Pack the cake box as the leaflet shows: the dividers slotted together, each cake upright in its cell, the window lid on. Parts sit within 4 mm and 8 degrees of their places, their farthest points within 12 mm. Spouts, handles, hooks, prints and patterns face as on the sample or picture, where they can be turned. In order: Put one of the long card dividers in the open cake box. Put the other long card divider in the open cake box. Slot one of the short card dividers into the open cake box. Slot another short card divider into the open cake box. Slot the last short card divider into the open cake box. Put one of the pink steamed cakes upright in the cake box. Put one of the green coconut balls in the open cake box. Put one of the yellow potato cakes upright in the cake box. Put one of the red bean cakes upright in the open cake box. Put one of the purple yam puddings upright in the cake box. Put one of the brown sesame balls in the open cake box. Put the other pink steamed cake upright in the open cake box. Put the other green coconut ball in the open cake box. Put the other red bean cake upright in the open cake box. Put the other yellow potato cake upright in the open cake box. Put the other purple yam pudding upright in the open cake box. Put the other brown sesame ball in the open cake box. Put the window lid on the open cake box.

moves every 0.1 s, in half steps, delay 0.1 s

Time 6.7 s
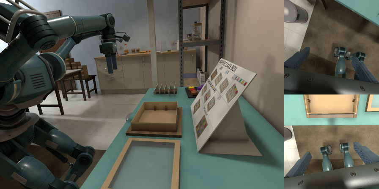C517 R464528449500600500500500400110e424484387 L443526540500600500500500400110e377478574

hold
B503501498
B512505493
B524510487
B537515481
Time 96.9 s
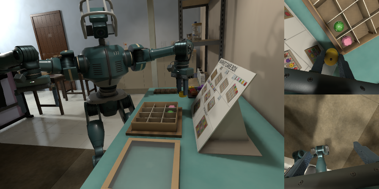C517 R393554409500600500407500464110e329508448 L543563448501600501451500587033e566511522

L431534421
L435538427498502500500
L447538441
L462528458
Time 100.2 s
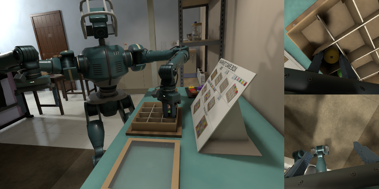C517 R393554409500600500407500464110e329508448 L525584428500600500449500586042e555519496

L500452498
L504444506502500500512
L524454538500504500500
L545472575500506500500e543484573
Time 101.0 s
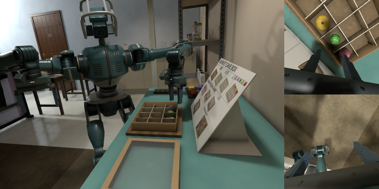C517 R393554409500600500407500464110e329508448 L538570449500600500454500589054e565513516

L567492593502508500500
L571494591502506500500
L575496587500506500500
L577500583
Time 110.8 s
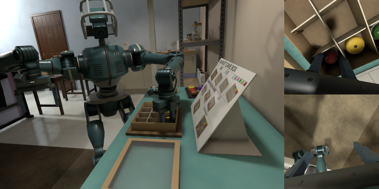C517 R393554409500600500407500464110e329508448 L521586414501600500584500554039e545526485

L500500500
L500492500
L500482500
hold
L500494500
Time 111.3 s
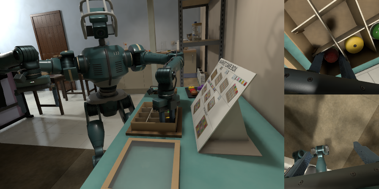C517 R393554409500600500407500464110e329508448 L521584414501600500584500554039e545525485

hold
hold
L500488500
L500472500
L500454498
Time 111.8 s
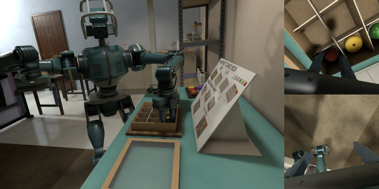C517 R393554409500600500407500464110e330508448 L521583414501600500584500554039e545524485

L504446506500498500515
L522450538500492500500
L543464573500484500500
L557480593500480500500e569486587
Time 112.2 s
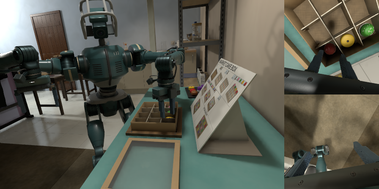C517 R393554408500600500407500464110e329508448 L523572417501600500583500556048e548520488

L559494599502478502500
L559500601502478502500
L559502601502480500500
L559502603502480500500
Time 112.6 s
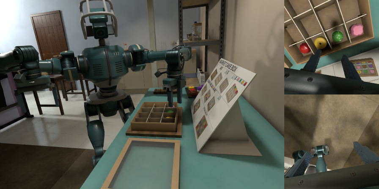C517 R393554409500600500407500464110e330508448 L535570437500600499573500568054e562519508

L559502601502480500500
L559502599502480500500
L559500599500478500500e515500610
L559500601500478500500e507498614
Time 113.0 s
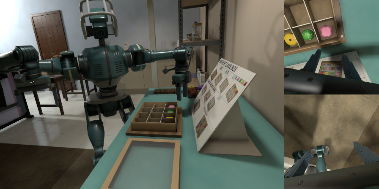C517 R393554409500600500407500464110e330508448 L548570458501600500562500578054e569520531

L561500601502480500500
L561502599502480500500
L559500599502480500500
L559500599500480500500
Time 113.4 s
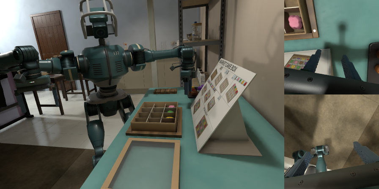C517 R393554409500600500407500464110e329508448 L561570480501600500549500587054e569520555

L561500601500480500500
L559500599502478500500
L559500599502478500500
L559500599500480500500e457510574
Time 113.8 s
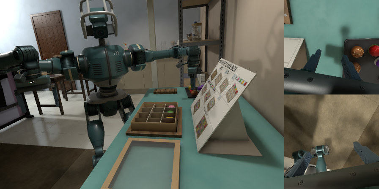C517 R393554409500600500407500464110e329508448 L573570501500600500535500594054e562522575

L561500599500480500500e457512564
L561500599502480498500e459508558
L559500597502480498500e463506546
L559502601502480500500
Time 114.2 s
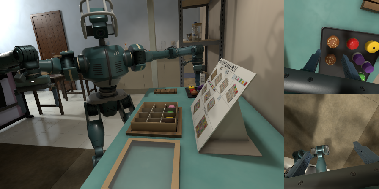C517 R393554409500600500407500464110e330508448 L586570522500600500521500598054e553523590

L559504599500480500500
L561510601500478498500
L557516593502480498500
L545520577502484500500e490506510
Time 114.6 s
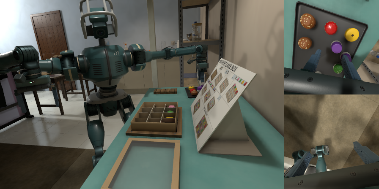C517 R393554409500600500407500464110e329508448 L598572544500600499505501600054e546524598

L533518556500488500500
L518510532
L506502510
hold
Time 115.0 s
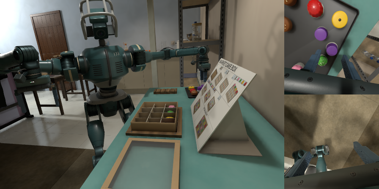C517 R393554409500600500407500464110e330509448 L606575556500600499496501600054e544525600

hold
hold
hold
L498502498
hold
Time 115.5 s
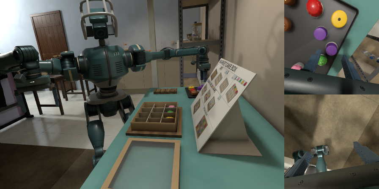C517 R393554409500600500407500464110e330509448 L606575556500600500496500600054e544525600

hold
hold
L502512500500498500500
L502524500502498500497
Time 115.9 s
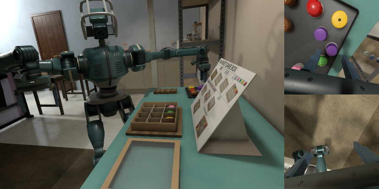C517 R393554409500600500407500464110e330509448 L606576556500600500496500600054e544525600

L502536500
L500542502500500500496
L500540502
L500530500500500500497
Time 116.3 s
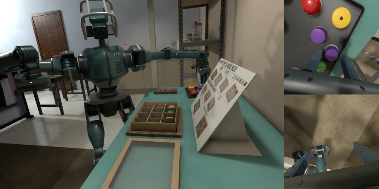C517 R393554409500600500407500464110e330509448 L606584556500600500496500600050e545525599

L500516498
L500506500500500500497
hold
L500498500500500500497
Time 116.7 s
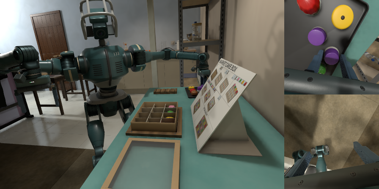C517 R393554409500600500407500464110e330509448 L606587556500600501496499600044e545525599

hold
L500500500500500500497
hold
L500500500500500500497
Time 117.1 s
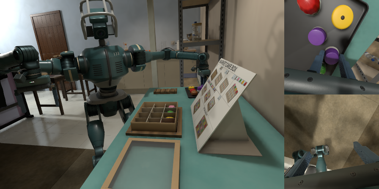C517 R393554409500600500407500464110e330509448 L606586556500600501496499600038e545525599

L500500500
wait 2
L500500500500500500497
L500500500500500500496
L500500500500500500508
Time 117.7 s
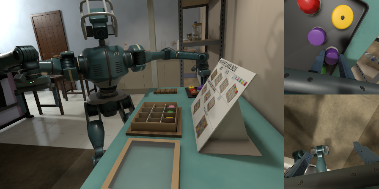C517 R393554409500600500407500464110e330509448 L606587556500600501496499600034e545525599

hold
L500500500500500500508
hold
L500498500
hold
L500498500
L500498500
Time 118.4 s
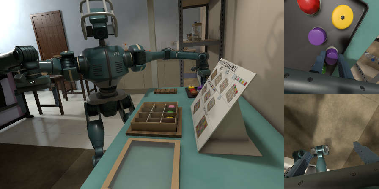C517 R393554409500600500407500464110e330509448 L606586556500600501496499600032e545525599

hold
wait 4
L500500502
hold
hold
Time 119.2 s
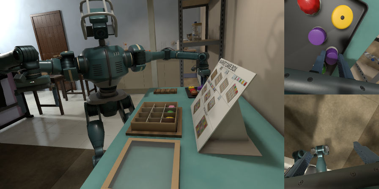C517 R393554409500600500407500464110e330509448 L606586556500600501496499600032e545525599

hold
L500476500
L498450498e494502504
L492430490
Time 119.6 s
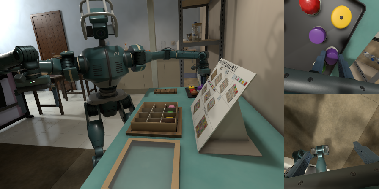C517 R393554409500600500407500464110e330509448 L606583556500600501496499600032e545525599

L482428478500496500500
L457452453500492500500
L433478429498488500500
L421494417498484500500e504504496
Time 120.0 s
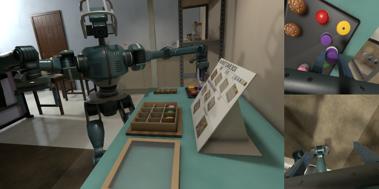C517 R393554409500600500407500464110e329508448 L599571549500600500492500600032e544524600

L421500415500484502500e510506492
L419500415500484502500e520504480
L421498417498486502500
L421500417498486502500
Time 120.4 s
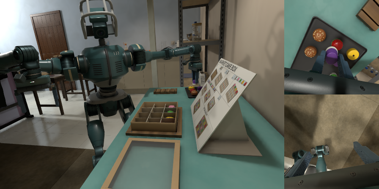C517 R393554409500600500407500464110e329508448 L582570532501600501480499598032e546524598

L421500417498484502500
L421500417500484502500
L421500417500484502500
L421500417498484500500
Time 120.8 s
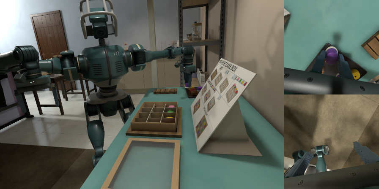C517 R393554409500600500407500464110e330508448 L566570514500600501470499595032e554523589

L423498417498484500500
L421498417500486502500
L421500419500486502500
L421498417500484502500
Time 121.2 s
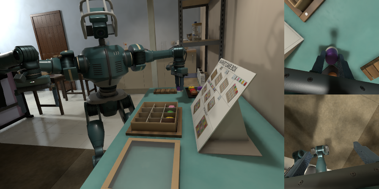C517 R393554409500600500407500464110e329508448 L549570496500600501460500592032e564521572

Re500500500 L421498419498484500500e525490384
L423500419500484500500e517486382
L423500419500484500500
L423504417500484502500
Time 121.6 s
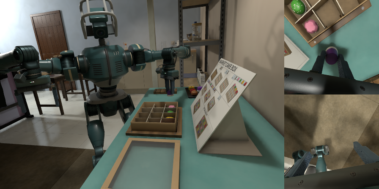C517 R393554409500600500407500464110e330508448 L532569479501600501449500586032e570520547

L425510421498486502500
L437514435498488502500
L455514453498490500500
L476508474
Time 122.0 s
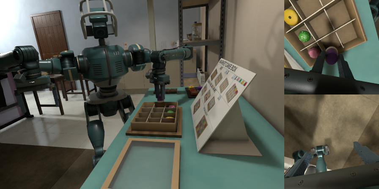C517 R393554409500600500407500464110e330508448 L518572464500600500441500581032e567519522

hold
hold
hold
hold
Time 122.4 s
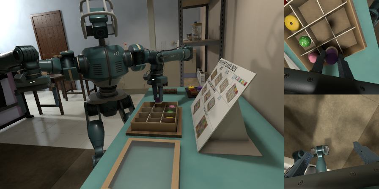C517 R393554409500600500407500464110e330508448 L516572461500600500440501580032e566520518

hold
L504512498500504500500
L506526496500508498500
L506536498e500508500
L502538500e500506498
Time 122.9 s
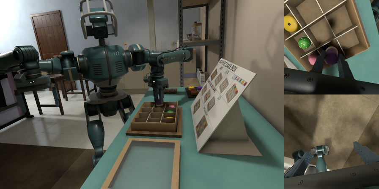C517 R393554409500600500407500464110e329508448 L517576461501600500443501582032e566521518

L500538500
L500538500
L500530500
L500520500500500500510
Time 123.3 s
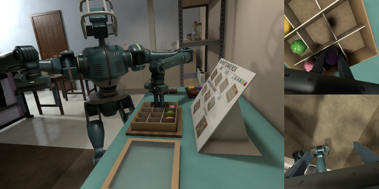C517 R393554409500600500407500464110e329508448 L517584461501600500443501582032e566523518

L500510500500500500508
hold
hold
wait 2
L500484500
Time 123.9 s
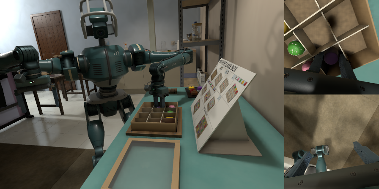C517 R393554409500600500407500464110e329508448 L517586461501600500443501582040e566524518

L500464500
L500442498
L504434504500498500515
L534442522500484500500
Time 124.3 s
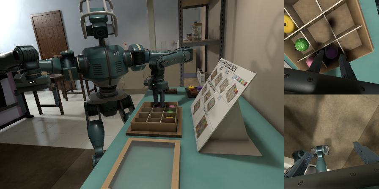C517 R393554409500600500407500464110e329508448 L517577461501600500443501582040e566522518

L565462547502468500500
L585482559502460500500
L587494561500460500500
L589500563500460500500
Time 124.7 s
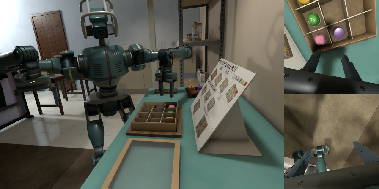C517 R393554409500600500407500463110e329508448 L531570471501600500426501567055e569520532

L589502565500460500500
L589502563500462500500
L589502563500462500500
L589502565502460498500
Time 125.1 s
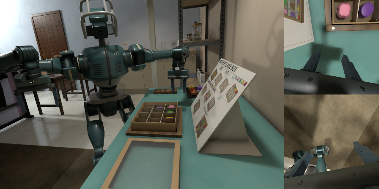C517 R393554409500600500407500464110e329508448 L550570484500600500410500543055e569521555

L587502563502460498500
L587500563500460500500
L589502563500460500500
Re500498500 L589502563500460500500e477508548
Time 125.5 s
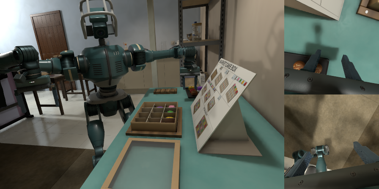C517 R393554409500600500407500464110e329508448 L568571498500600500401500514055e564521571

L589504563500460498500
L587512563500462498500
L585518561502462500500
L571520551502468500500
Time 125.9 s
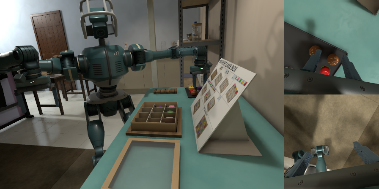C517 R393554409500600500407500464110e329508448 L587573512500600500401500485055e559522581

L552516537500476498500
L528510520500486498500
hold
hold
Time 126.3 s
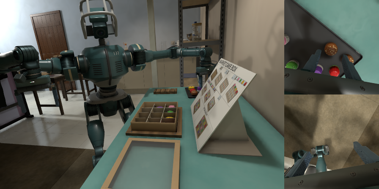C517 R393554409500600500407500464110e329508448 L596576518500600500405500470055e558522583

hold
hold
L502516500500500500497
L502534500500500500496
L502544500500502500497
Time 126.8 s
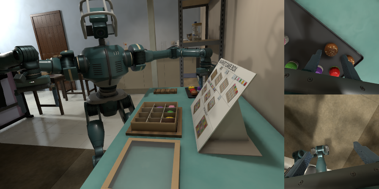C517 R393554409500600500407500464110e329508448 L597578518500600500405500470051e558522583

L500540500
L500524500
L500508500
hold
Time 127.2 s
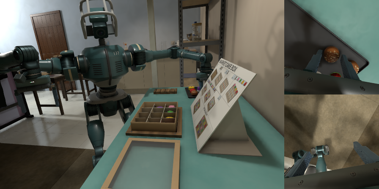C517 R393554409500600500407500464110e329508448 L597584518500600500404500471049e558522582

L500500500500500500497
L500500500500500500496
hold
L498500500500500500497
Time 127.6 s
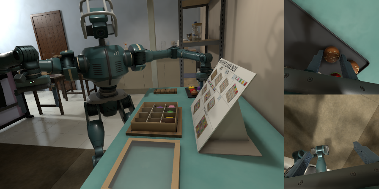C517 R393554409500600500407500464110e329508448 L597585518500600500404500471045e559522582

hold
L500500500500498500497
hold
L500500500500500500497
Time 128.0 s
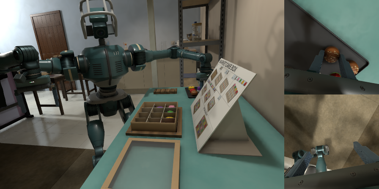C517 R393554409500600500407500464110e329508448 L597585518500600500405500470039e558522583

L500500500
hold
L500496500
L500478500
L500456498e496506502
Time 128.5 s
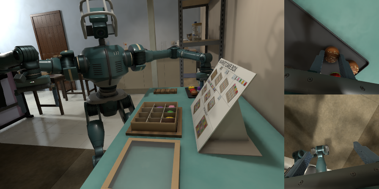C517 R393554409500600500407500464110e329508448 L597584518500600500404500471037e558522583

L496434494e498508500
L486426486
L460444466500496500500
L435472443500494500500
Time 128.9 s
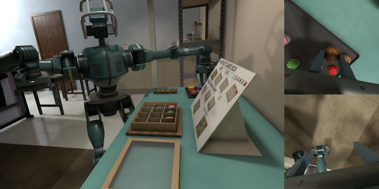C517 R393554409500600500407500464110e330508448 L594570516500600500405500470037e558523582

L423490431500492500500
L419498429500492502500
L417500429500494502500
L417500431500494502500
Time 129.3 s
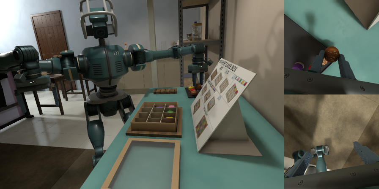C517 R393554409500600500407500464110e330508448 L578568502500600500406500465037e562522576

L417498429500492500500
L419498429498492500500
L419500429498492502500
L419500431500492502500
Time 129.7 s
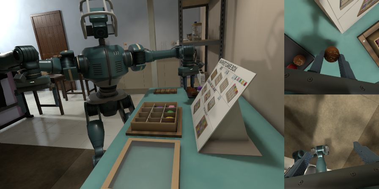C517 R393554409500600500407500464110e330508448 L561568487501600500408501460037e567521563

Re500502500 L419498431500494502500e513488412
L417498429500494502500
L419498429500492500500
L419500429500492500500
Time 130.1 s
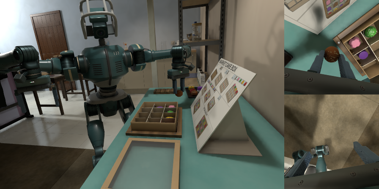C517 R393554409500600500407500464110e330508448 L543567472500600501410500455037e570519545

L419498431498492500500
L417500429498492502500
L419506429500494502500e473492402
L423510433500494500500
